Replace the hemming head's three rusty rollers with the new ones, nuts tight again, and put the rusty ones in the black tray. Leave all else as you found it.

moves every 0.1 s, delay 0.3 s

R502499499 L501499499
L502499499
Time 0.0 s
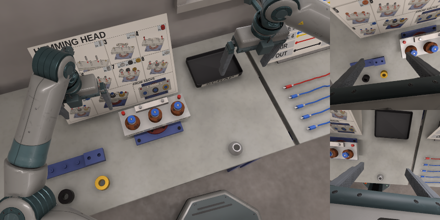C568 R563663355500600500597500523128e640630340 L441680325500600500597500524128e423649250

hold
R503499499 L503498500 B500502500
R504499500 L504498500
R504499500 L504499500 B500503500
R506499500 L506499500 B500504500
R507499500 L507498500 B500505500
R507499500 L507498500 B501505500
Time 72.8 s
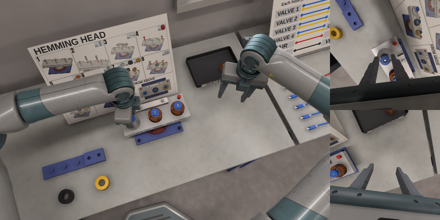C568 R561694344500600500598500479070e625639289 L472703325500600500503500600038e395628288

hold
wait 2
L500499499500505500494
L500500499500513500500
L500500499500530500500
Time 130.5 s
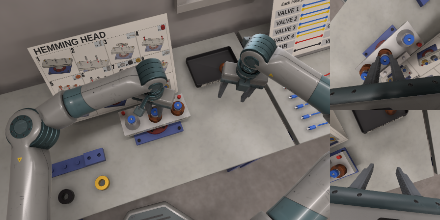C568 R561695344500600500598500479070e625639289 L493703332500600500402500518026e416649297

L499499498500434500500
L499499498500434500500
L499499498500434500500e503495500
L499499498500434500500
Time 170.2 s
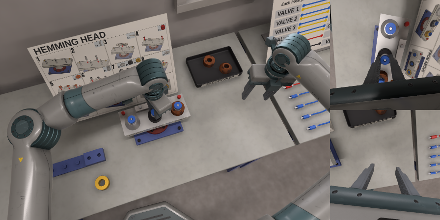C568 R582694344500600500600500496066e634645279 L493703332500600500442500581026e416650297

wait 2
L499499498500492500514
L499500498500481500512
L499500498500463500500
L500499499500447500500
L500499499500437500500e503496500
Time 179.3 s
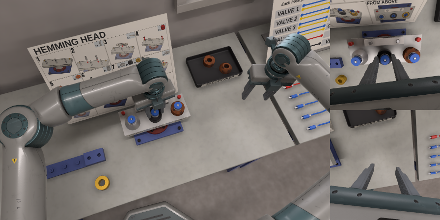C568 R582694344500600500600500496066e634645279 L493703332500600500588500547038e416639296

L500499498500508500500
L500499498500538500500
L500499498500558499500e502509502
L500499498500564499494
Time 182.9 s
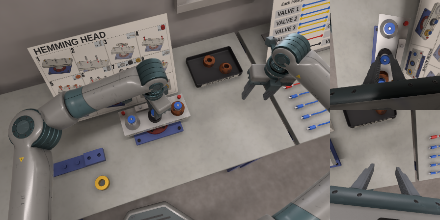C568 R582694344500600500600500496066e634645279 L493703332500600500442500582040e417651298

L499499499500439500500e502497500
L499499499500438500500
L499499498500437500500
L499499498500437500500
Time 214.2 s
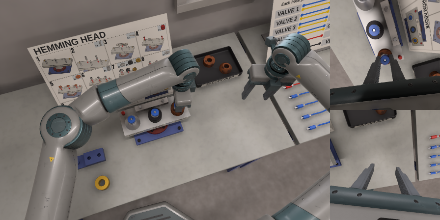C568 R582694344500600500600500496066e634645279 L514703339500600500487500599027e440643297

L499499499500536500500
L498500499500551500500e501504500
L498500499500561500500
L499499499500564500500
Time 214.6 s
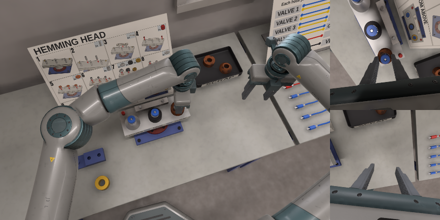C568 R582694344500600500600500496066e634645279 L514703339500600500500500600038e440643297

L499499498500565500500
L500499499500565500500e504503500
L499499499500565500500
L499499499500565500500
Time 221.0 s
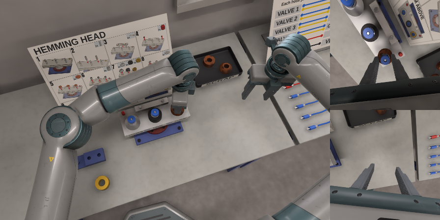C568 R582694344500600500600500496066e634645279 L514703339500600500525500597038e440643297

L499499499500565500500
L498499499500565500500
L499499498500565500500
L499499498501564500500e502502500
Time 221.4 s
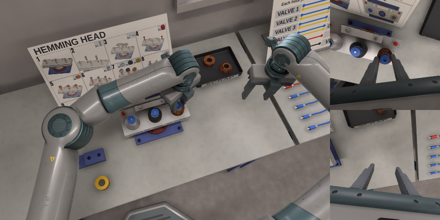C568 R582694344500600500600500496066e634645279 L514703339500600500581500559038e440645297

L499499499501565500500
L499499499500565500500
L499499499500565500500
L500499498500565500500e504504500
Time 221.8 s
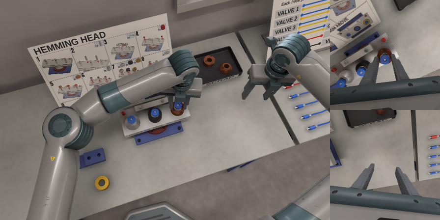C568 R582694344500600500600500496066e634645279 L514703339500600500598500483038e440646297

L499500498500565500500
L499499498500565500500
L499499499500564500500e505502500
L499499499501564500500
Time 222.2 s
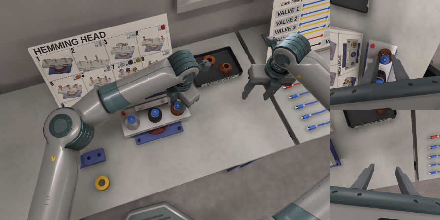C568 R582694344500600500600500496066e634645279 L514703339500600500555500417038e440647297

L499499499501565500500
L499499498501565500500e502501500
L499499499500565500500
L499499499500565500500
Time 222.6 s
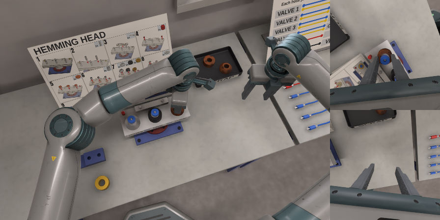C568 R582694344500600500600500496066e634645279 L514703339500600500479500402038e440648297

L499499499500565500500
L499499498500564500500e504500500
L499499498500564500500
L499499498500565500500
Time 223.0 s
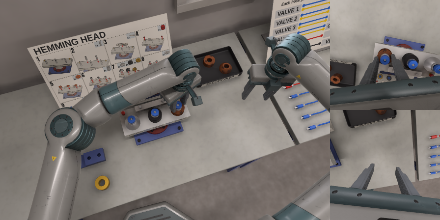C568 R582694344500600500600500496066e634645279 L514703339500600500415500448038e440648298

L499499499500562500500
L500499499500548500500
L500499499500528500485
L499499498500494500500e501498499
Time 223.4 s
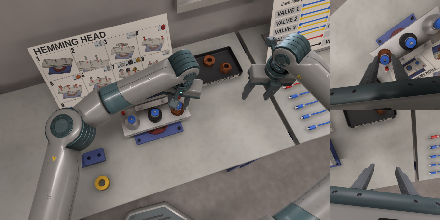C568 R582694344500600500600500496066e634645279 L514703339500600500403500525038e440649298

L499499498500464499500
L499499498501444500500
L499499498500438500494
L499499498500437500500e502500499
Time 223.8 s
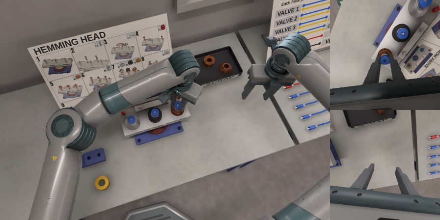C568 R582694344500600500600500497066e634645279 L514703339500600500411500546027e441649298

L499499498500437500500
L499499498500437500500
L499499498500437500500e502497499
L499499498501437500500
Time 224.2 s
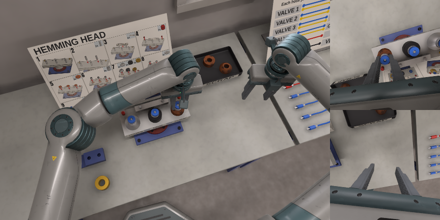C568 R582694344500600500600500496066e634645279 L514703339500600500407500464026e440648298

L499499498501437500500
L499499498500437500500
L499499498500437500500
L499499498500437500500e502498499
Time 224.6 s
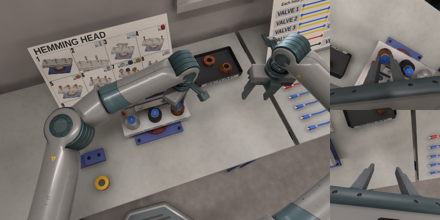C568 R582694344500600500600500496066e634645279 L514703339500600500451500413026e440647297

L499499498500437500500
L499499498500437500500
L499499498500437500500
L499499499500437500500e503498499
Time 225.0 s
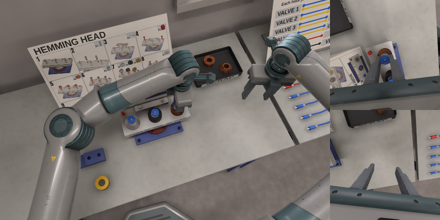C568 R582694344500600500600500496066e634645279 L514703339500600500526500403026e440647297

L499499499500437500500
L499499499501437500500
L499499499501437500500
L499499499501437500500e502496499
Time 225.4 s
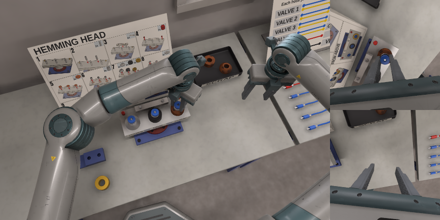C568 R582694344500600500600500496066e634645279 L514703339500600500586500450026e440647297

L499499499500437500500
L499499499500437500500
L499499498500437500500
L499498498500437500500e502497499
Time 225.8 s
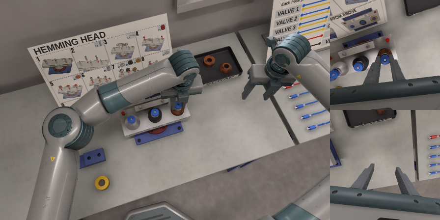C568 R582694344500600500600500496066e634645279 L514703339500600500597500525026e440646297

L499498498501437500500
L499498499501437500500
L499499499501441499500
L499498499500459499500
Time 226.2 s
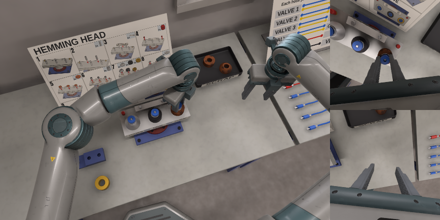C568 R582694344500600500600500496066e634645279 L514703339500600500551500586026e440644297

L499497498500479499500
hold
hold
hold
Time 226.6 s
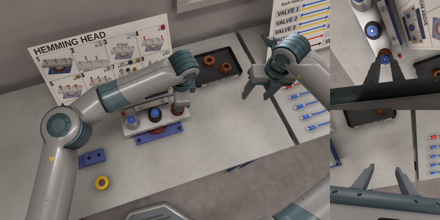C568 R582694344500600500600500496066e634645279 L514702339500600500489500599026e440644297

L500498499500501500514
L500498499500500500511
hold
L499499498500500500500
L499500498
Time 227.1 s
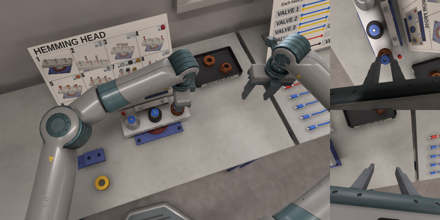C568 R582694344500600500600500496066e634645279 L514702339500600500488500599038e440643297

L499504498e504500500
L499508499
L499508499
L499505499500500501500
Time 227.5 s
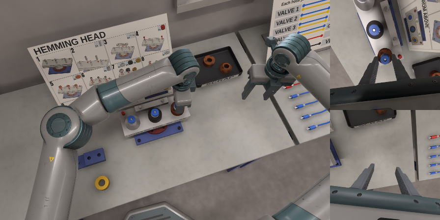C568 R582694344500600500600500496066e634645279 L514702339500600500488500599040e440643297

L499502498
hold
hold
hold
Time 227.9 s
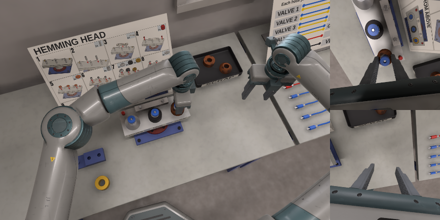C568 R582694344500600500600500496066e634645279 L514705339499600500488500599037e440644297

L499499499500500499487
hold
hold
L499499498500500500493
hold
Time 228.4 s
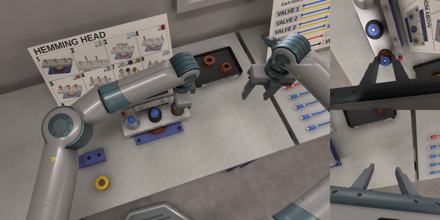C568 R582694344500600500600500496066e634645279 L514705339499600500488500599029e440644297

L499499498500500500504
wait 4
L499490499
L499482499501500500500
L496475499
L490474498
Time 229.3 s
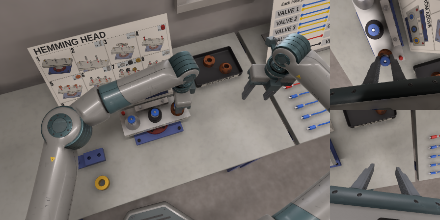C568 R582694344500600500600500496066e634645279 L514705339500600500488500599028e440644297

L476477499
R498498499 L461483499
R492498498 L446489499
R483498498 L437493499e447497499
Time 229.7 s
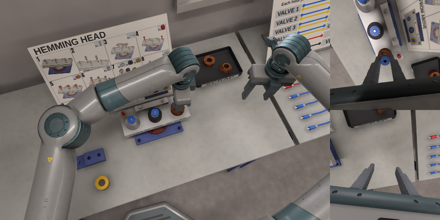C568 R582694344500600500600500496066e634645279 L513698339500600501488499599028e439640296

R469498496 L434495499e443497495
R457497496 L434496499
R448497495 L434497499
R442497495 L434498499
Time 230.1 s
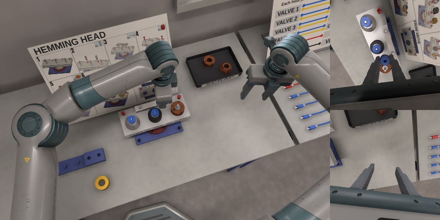C568 R580694344500600500600500497066e633645280 L496694339500600501488499599028e423638296

R439498494e470486530 L434499499
R438498493 L434499499
R439499493 L433499499
R439499493 L433499499
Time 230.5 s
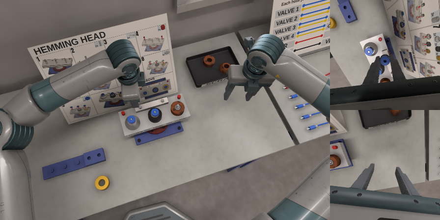C568 R563693343500600500600500496066e626642288 L473693339500600501488499599028e402638293

R439501494 L434500499e457505480
R439502494 L435500499e460503479
R442505494 L437500499e464502479
R448507495 L442500499
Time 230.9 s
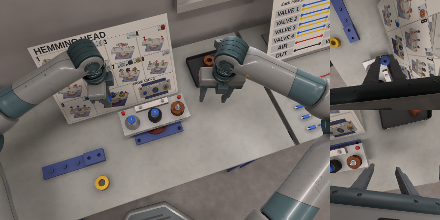C568 R538693341501600500600499496066e610636302 L446693340500600501488499599028e380641285

R461509496e470497517 L454500499
R475509497 L467500499
R488506498 L482500499
R496503498
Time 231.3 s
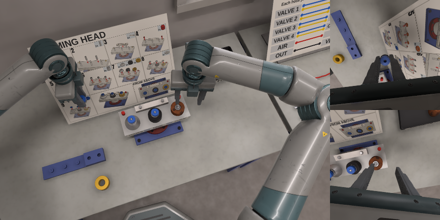C568 R521695339501600500600499496066e599634309 L427693340500600501488499599028e369641278

hold
hold
hold
R500505499
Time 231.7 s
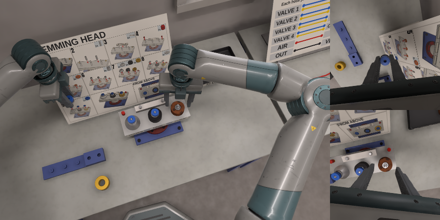C568 R514698339500600500600500496066e594633312 L418694340500600501488499599028e365642275

R500512499
R501522499
R500527500
R500527499
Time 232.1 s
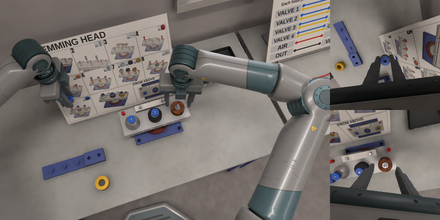C568 R514698339500600500600500496066e594634312 L418694340500600500488499599028e365642275

R500521499501500500500
R500513499
R500506499
R500502499
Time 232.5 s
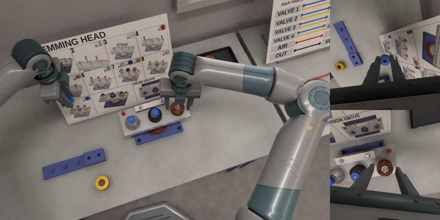C568 R514707339500600500600500496066e595639313 L418694340500600501488499599028e365642275

hold
hold
R500499499500500500478
hold
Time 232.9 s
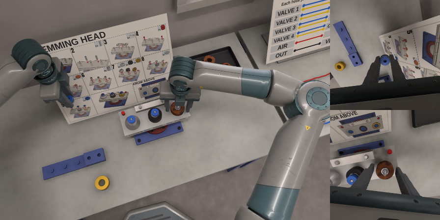C568 R514711339500600500600500496066e595640313 L418694340500600501488499599028e365642275

hold
hold
hold
hold
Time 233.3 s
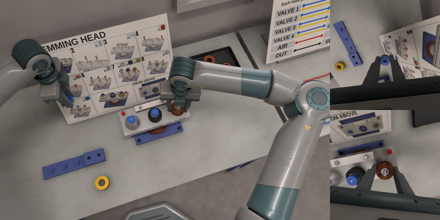C568 R514711339500600500600500496051e595641313 L418694340500600501488499599028e365642275

R500499499500500500490
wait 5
R501491499
R501482499
R500470499e497485498
R500463499e497481497
R501462501500500500500
R504467505
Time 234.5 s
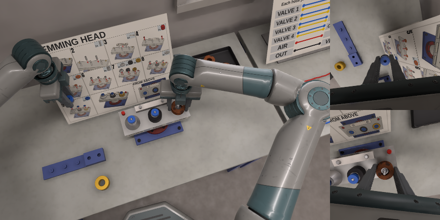C568 R514708339500600500600500496051e595640313 L418694340500600500488500599028e365642275

R511479516
R518493527
R525508537
R529519543
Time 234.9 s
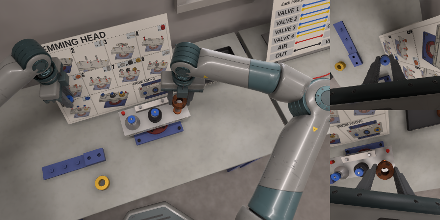C568 R515696341500600500600500496051e595634311 L418694340500600501488499599028e365642275

R532526546e503518503
R531529546e500517504
R530530545e498517505
R530531544e495520507
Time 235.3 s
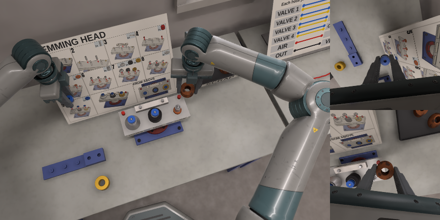C568 R524700354500600499600500496051e597637311 L418694340500600501488499599028e365642275

R529532544e492520508
R529533543e489519509 L499499498
R527532541
R525530538
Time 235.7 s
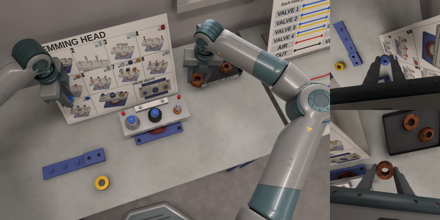C568 R536713373499600499600500496051e597645313 L418694340500600501488499599028e365642275

R519524529
R513516521
R507507511
hold
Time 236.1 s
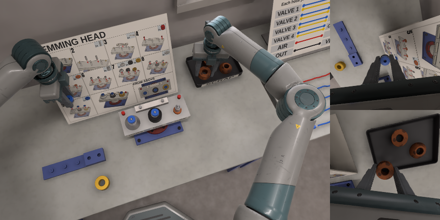C568 R545723386499600499600501496051e594649315 L418694340500600501488499599028e365642275

hold
hold
hold
hold
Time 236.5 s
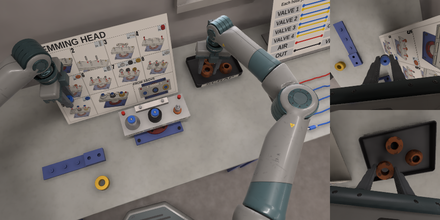C568 R548727390500600500600500496051e592652316 L418694340500600500488499599028e364642275

hold
R498497498
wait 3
R499502499
R499507499
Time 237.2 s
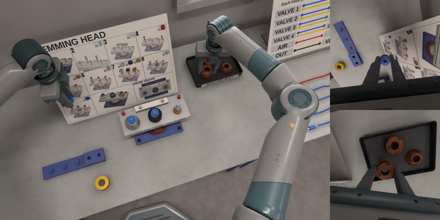C568 R547727390500600500600500496051e592652316 L418694340500600500488499599028e364642275

R499513499
R499516498
R500516498
R500513498
